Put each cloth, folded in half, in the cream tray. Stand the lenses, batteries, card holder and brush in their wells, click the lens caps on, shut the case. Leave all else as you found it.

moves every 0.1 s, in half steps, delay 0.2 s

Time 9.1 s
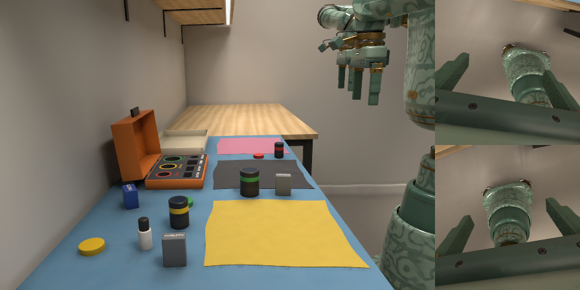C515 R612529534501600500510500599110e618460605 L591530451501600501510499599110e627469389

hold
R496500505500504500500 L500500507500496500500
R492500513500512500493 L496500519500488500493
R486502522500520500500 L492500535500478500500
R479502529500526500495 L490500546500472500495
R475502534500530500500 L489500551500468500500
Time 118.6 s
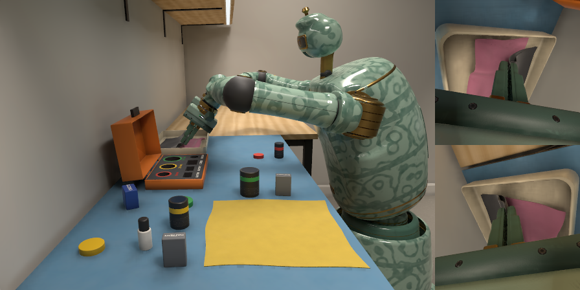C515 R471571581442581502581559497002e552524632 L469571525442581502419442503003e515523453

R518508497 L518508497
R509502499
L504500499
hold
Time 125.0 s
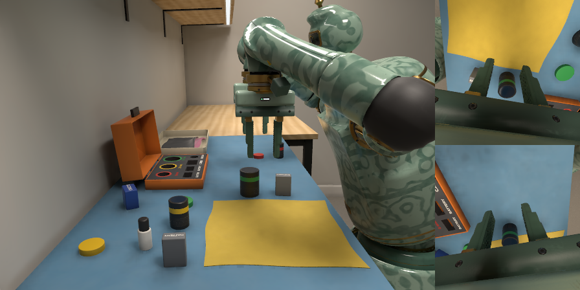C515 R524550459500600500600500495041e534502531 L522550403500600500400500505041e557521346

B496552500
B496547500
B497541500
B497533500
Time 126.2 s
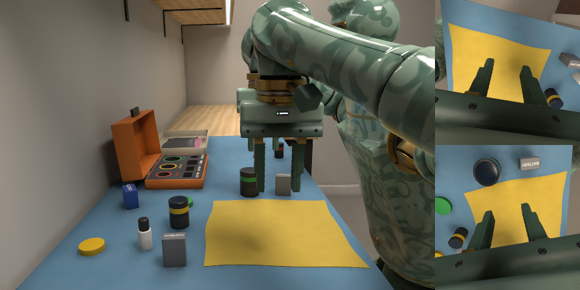C515 R523550418500600500600500495041e533501490 L521550362500600500400500505041e556521305

R510548500500500500496 L508540502
R510570500 L510560500
R512580499500500500497 L513566501
R513576501 L513562501
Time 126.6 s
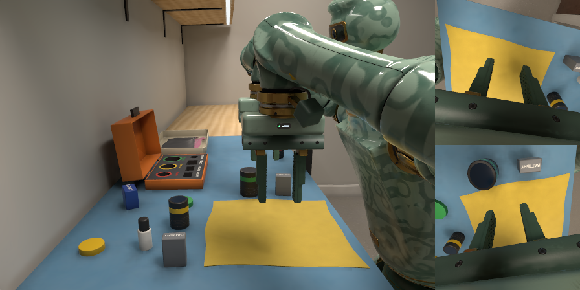C515 R524557418500600500600500495038e532504490 L522556362500600500400500505041e557523304

R511566502500502500500 L510556500
R507552500 L507546503502502499500
R504542499 L504536502
R504534502 L503528501
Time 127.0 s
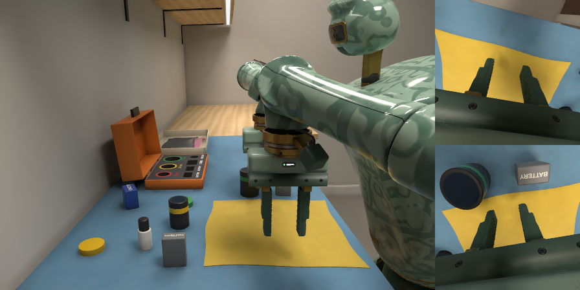C515 R526573418500600500600500495035e528513491 L524570362500600500400500505041e559529302

R504528502 L503524501
R501518502 L503516501
R503508501 L501506502
R503502501500500500497
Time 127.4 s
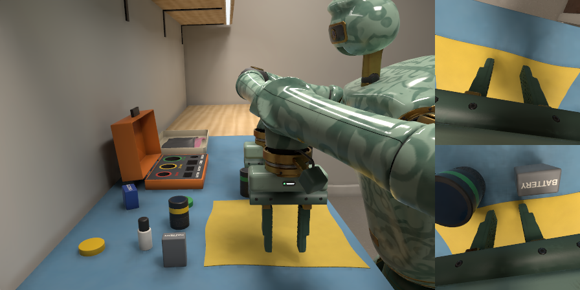C515 R527580419500600500600500495035e526518490 L524576362501600500400501506041e560532301

R500504500500500500490 L500500500
R500502500500500500504 L502500499
R500502500500500500509
hold
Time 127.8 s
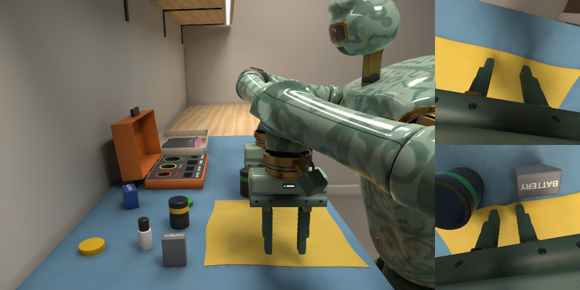C515 R527581419500600500600500494027e526519490 L524576363500600500400500506041e560532301

hold
R500502500500500500496
hold
R500502500500500500497
hold
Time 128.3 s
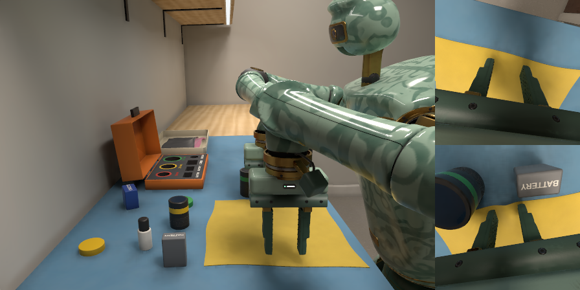C515 R527581419500600500600500494032e526519490 L524577362500600500400500506041e560532301

R501502502500500500497
hold
R502502499500500500496
hold
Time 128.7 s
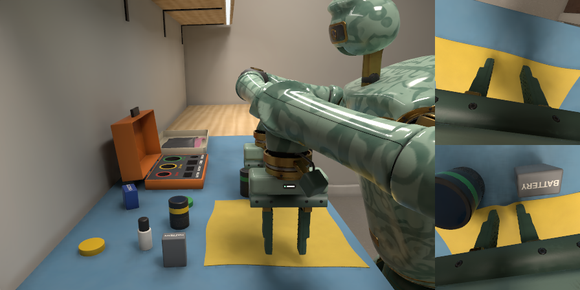C515 R527581419500600500600500494027e526519491 L524577362500600500400500506041e560532301

R500502500500500500496
hold
R501502502500500500496
hold
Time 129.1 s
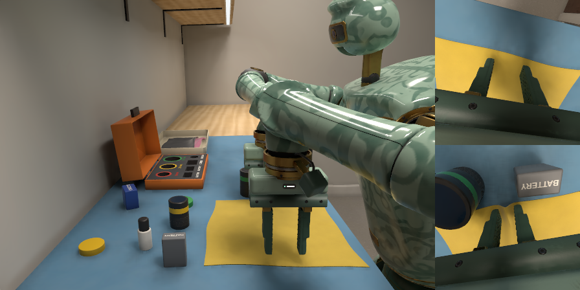C515 R527581418500600500600500494021e526519490 L524577362500600500400500506041e560532301

hold
hold
R500502500500498500495
hold
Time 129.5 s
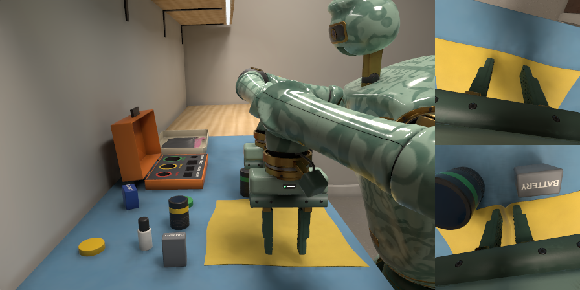C515 R527581418500600500600500494018e526519491 L524577362500600500400500506041e560532301

hold
hold
R501502502500500500496
hold
R503502501500500500497
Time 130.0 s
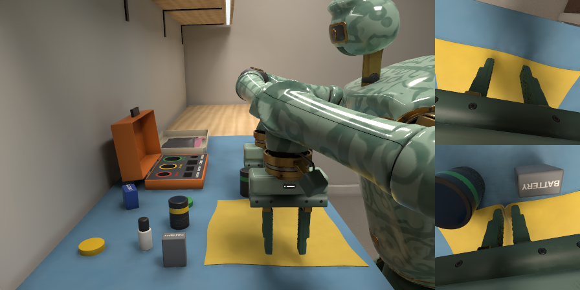C515 R527581418500600500600500495013e526519491 L524577362500600500400500506041e560532301

hold
hold
hold
R501502502500500500495
hold
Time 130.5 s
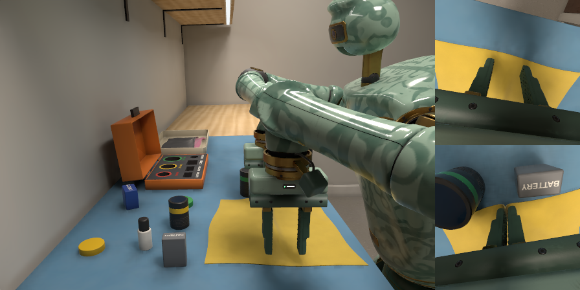C515 R527581419500600500600500495004e526519491 L524577362500600500400500506041e560532301

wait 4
R502498499
R502490499
R502482499
R502476499
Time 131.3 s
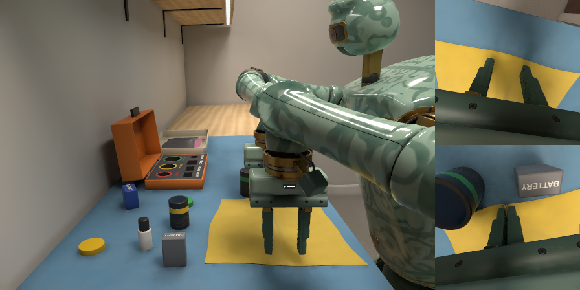C515 R527581418500600500600500495003e526519491 L524577362500600500400500506041e560532301

R502474499
R501472497
R501474494
R500476493
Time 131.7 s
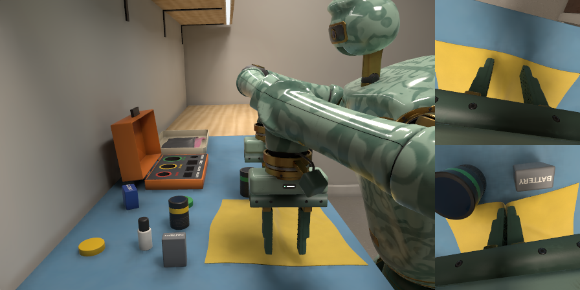C515 R527576418500600500600500495003e527516491 L524577362500600500400500506041e560532301

R501480494
R501486494
hold
hold
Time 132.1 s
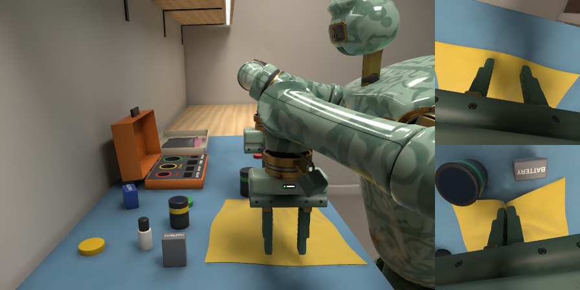C515 R527571417500600500600500495003e528513489 L524577362500600500400500506041e560532301

R501498502
hold
hold
hold
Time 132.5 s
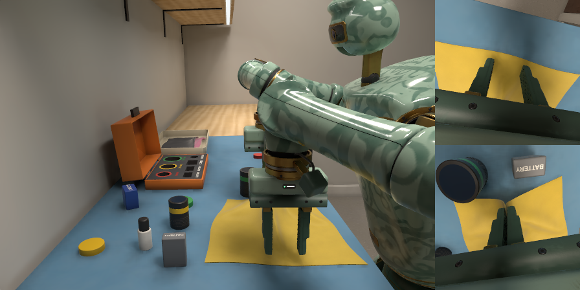C515 R527571417500600500600500495003e528513489 L524577362500600500400500506041e560532301

hold
R502494499
R502488499
R502482499
R500478500
R500476500
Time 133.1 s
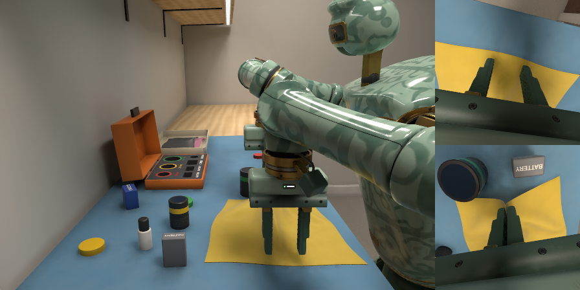C515 R527569416500600500600500495003e528512489 L524577362500600500400500506041e560532301

R502476499
R503480501
R503486501
hold
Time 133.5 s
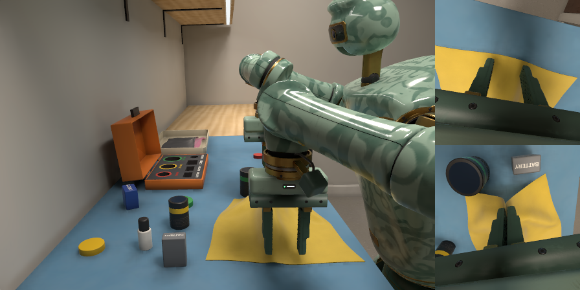C515 R527565416500600500600500495003e530509489 L524577362500600500400500506041e560532301

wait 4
R500500500
hold
hold
hold
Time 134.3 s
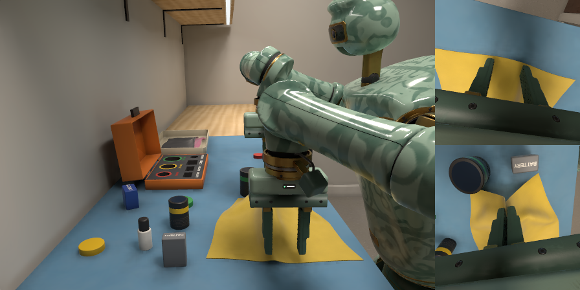C515 R527563416500600500600500495003e530508489 L524577362500600500400500506041e560532301

L502500506501500502516
L502502510501500502525
L501508509500500500500
L501514504
L501516502
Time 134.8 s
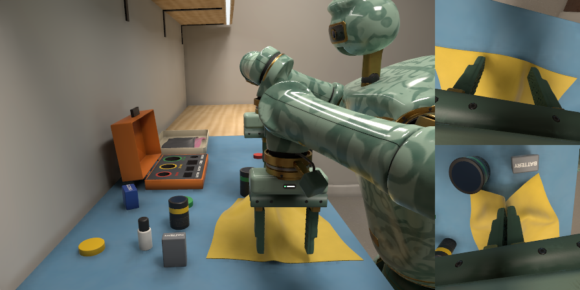C515 R527563416500600500600500495003e530508489 L524577364500600500400500506066e559532302

L501516502
L501510502
hold
hold
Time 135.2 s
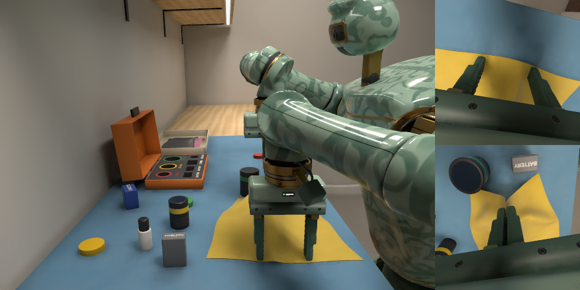C515 R527563416500600500600500495003e530508489 L524580364500600500400500506065e559533302

hold
L501504502501500502496
hold
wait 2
L500504500498500501494
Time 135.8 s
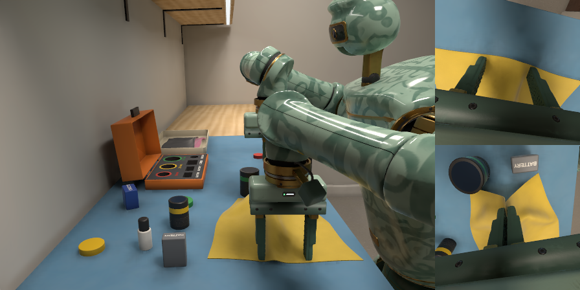C515 R527563416500600500600500495003e530508489 L524580364501600500400500506062e559533302

hold
L498504501501500502494
hold
L500504500501500502493
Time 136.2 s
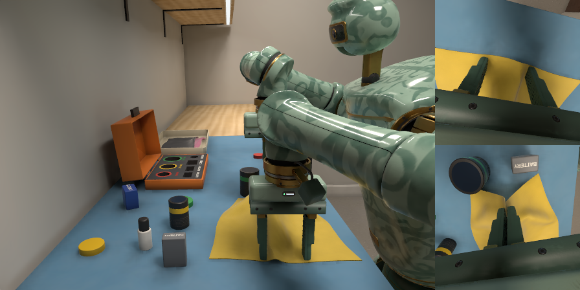C515 R527563416500600500600500495003e530508489 L524580364501600500400501506053e558533302

hold
L500504500500498500494
hold
hold
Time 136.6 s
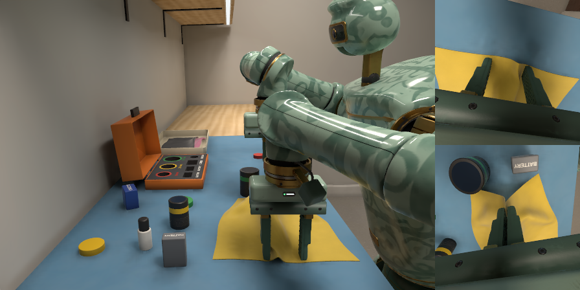C515 R527563416500600500600500495003e530508489 L524580364501600500400501506042e559533302

L499504498499500503494
hold
L500504500500500500494
hold
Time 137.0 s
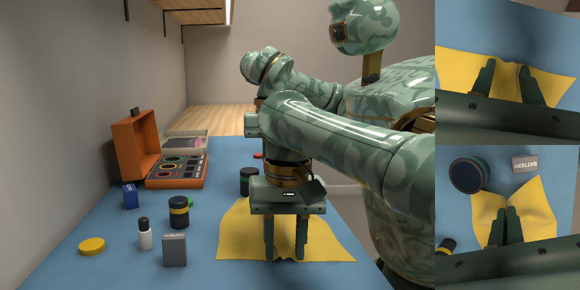C515 R527563416500600500600500495003e530508489 L524580364500600500400500505036e559533302

hold
hold
R501506502 L499504498501500502506
R501514502 L499504498501500502513
R499516503 L500504500498500501500
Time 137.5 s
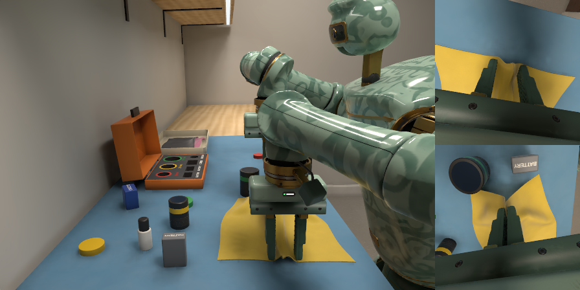C515 R527563416500600500600500495003e530508489 L524580364501600500400501505032e559533302

R502516503 L503504501498500501508
R502514503 L503504501500500500500
R502514503 L503504501500500500508
R501516504
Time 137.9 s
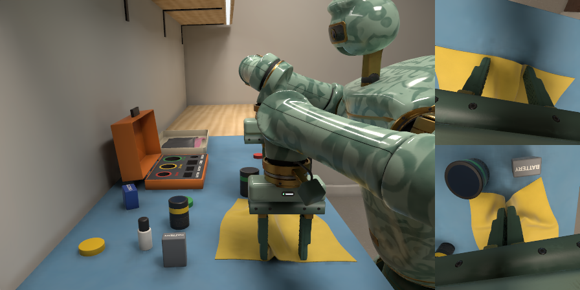C515 R527567417500600500600500495003e529510489 L524580364500600500400500505051e559533302

R501516504 L504504499500500500508
R501514504
R501514502 L504504499500500500507
R501514502
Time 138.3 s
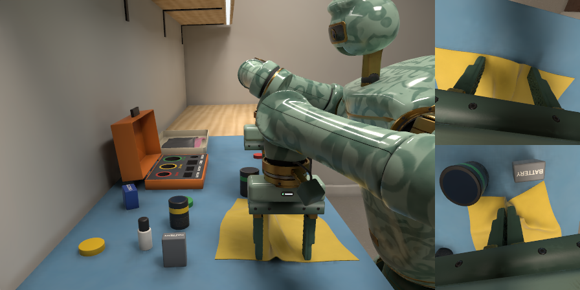C515 R527570418500600500600500495003e528512490 L524580364500600500400500505065e559533302

R502514503
R502510503
hold
R500498500
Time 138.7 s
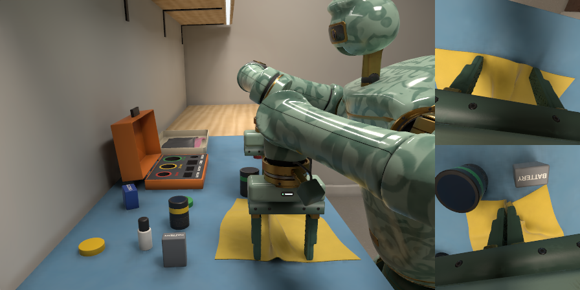C515 R527574418500600500600500495003e528514491 L524580364500600500400500505071e559533302

hold
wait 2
L504500499
L504494499500500500490
L503488501500500500490
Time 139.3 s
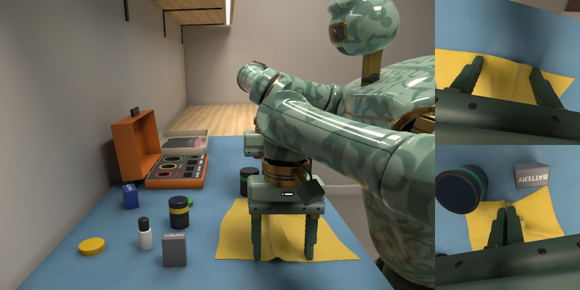C515 R527574419500600500600500495003e527514491 L524580364500600500400500505071e559533302

L500486500500500500464
L500488500
hold
hold
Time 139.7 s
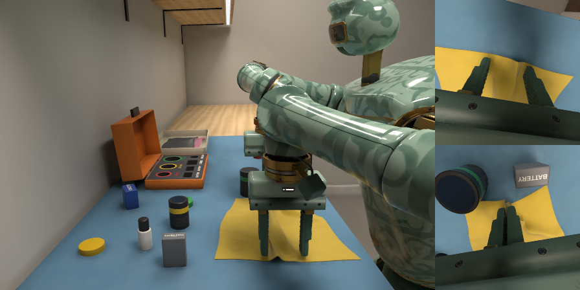C515 R527574418500600500600500495003e528514491 L524578364500600500400500505037e559532302

hold
hold
L502498499
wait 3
R502492499 L505500507500500500518
R502486499 L510502510500500500533
R502480499 L508506509
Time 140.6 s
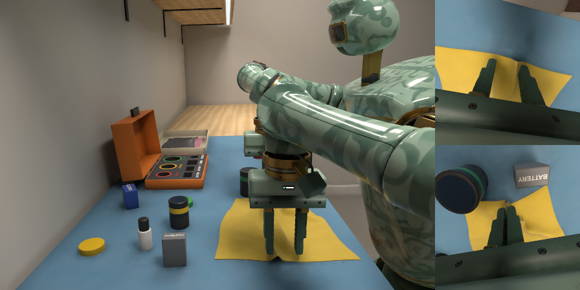C515 R527574418500600500600500495003e528514491 L524578364500600500400500505035e559532302

R502478499 L506510505
R502480499 L504512502
R502486499 L501512502
L500508500
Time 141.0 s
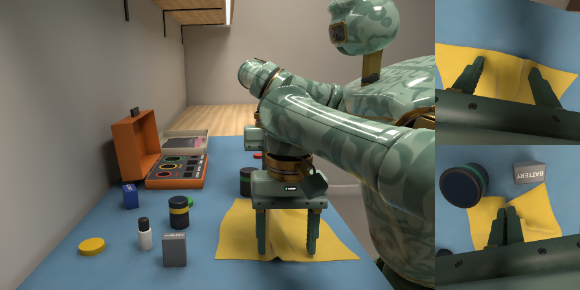C515 R527570418500600500600500495003e528512491 L525579366501600500400501505068e558532302

R500498500
hold
hold
L500504500501500502495
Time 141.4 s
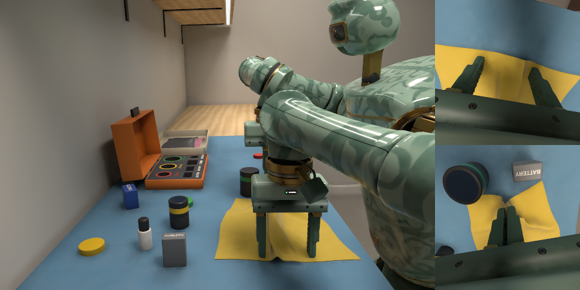C515 R527568418500600500600500495003e529511490 L526580366501600500400501505068e558533302

hold
hold
hold
L500504500498500501494
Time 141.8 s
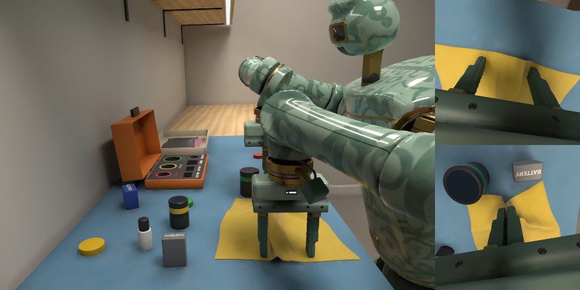C515 R527568418500600500600500495003e529511490 L526580366500600500400500505064e558533302

hold
hold
L500504500501500502494
hold
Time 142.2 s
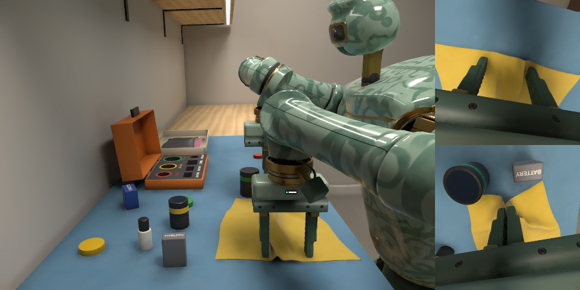C515 R527568418500600500600500495003e529511490 L526580366501600500400501505059e558533302

hold
L499504498500500500494
hold
hold
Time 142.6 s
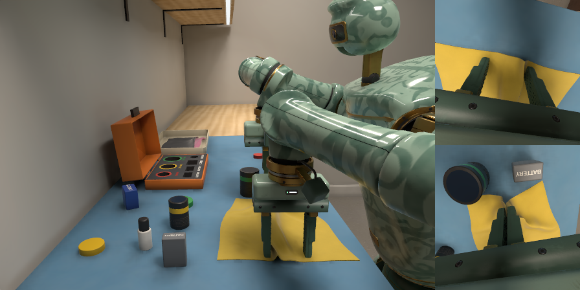C515 R527568418500600500600500495003e529511490 L526580366501600500400501505049e558533302

hold
L500504500499500503494
hold
L500504500500500500500
hold
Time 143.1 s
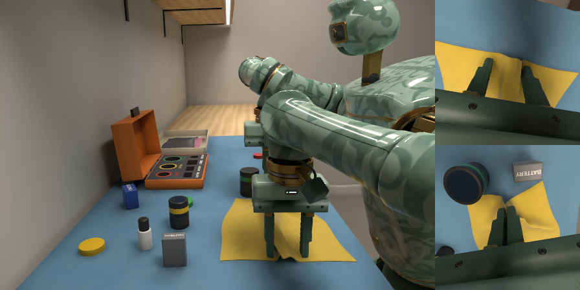C515 R527568418500600500600500495003e529511491 L526580366500600500400500505043e558533302

L497504499500500500495
hold
L500504500
hold
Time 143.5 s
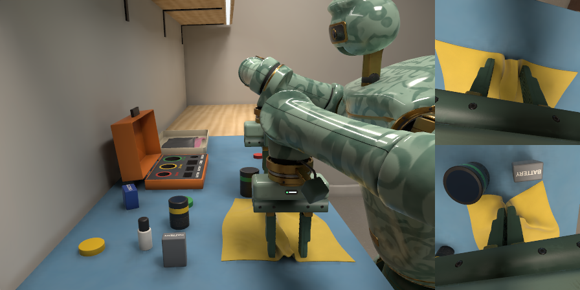C515 R527568418500600500600500495003e529511490 L526580366501600500400501505039e558533302

L500504500501500502494
hold
hold
hold
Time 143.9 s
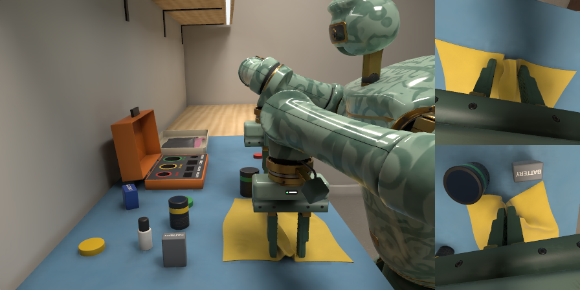C515 R527568418500600500600500495003e529511490 L526580366500600500400500505034e558533302

L499504498500500500494
hold
hold
hold
hold
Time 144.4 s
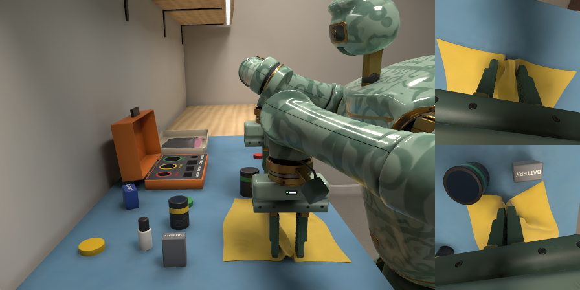C515 R527568418500600500600500495003e529511491 L526580366501600500400501505029e558533302

hold
L500504500498500501495
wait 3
L497504499501500502495
hold
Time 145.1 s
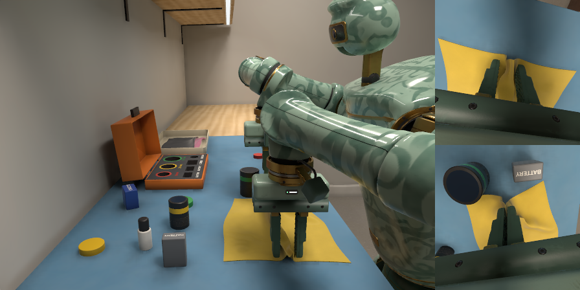C515 R527568418500600500600500495003e529511490 L526580366501600500400501505025e558533302

hold
hold
L499504498500500500495
hold
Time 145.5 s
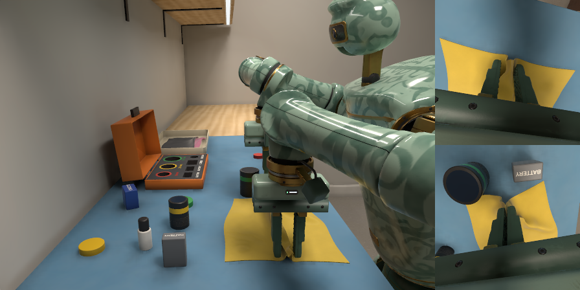C515 R527568418500600500600500495003e529511490 L526580366500600500400500505021e558533302

hold
hold
L500504500499500503495
hold
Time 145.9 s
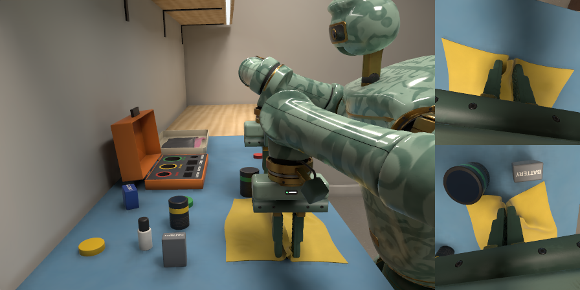C515 R527568418500600500600500495003e529511491 L526580366501600500400501505017e558533302

L499504498500500500500
hold
L500504500500500500495
hold
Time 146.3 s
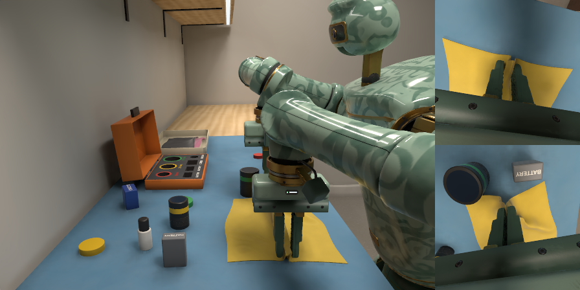C515 R527568418500600500600500495003e529511490 L526580366500600500400500505013e558533302

L500504500
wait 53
R502498499 L501498497
R502496499 L501492497
R502492499 L501482497501498502495
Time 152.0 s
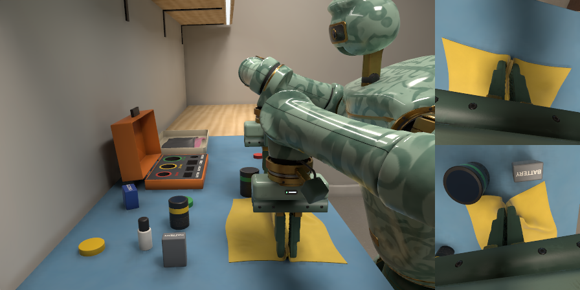C515 R527568418500600500600500495003e529511490 L525580366500600500400500505007e558533302

R502488499498498501500 L501472497503498501500
R502484499 L501466494e506486498
R500482500497498499500 L501464494e504484499
R500478500 L501460497
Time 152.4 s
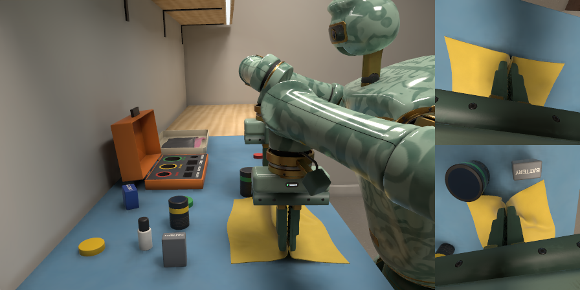C515 R527566418500600499600500496003e529510490 L525576365500600501400500504003e559532302

R500474500 L499458498503498501500
R501466497498500501500 L498454497
R501460497496500501500e502488503 L499452496502500499500
R500456500 L499448498502500499500
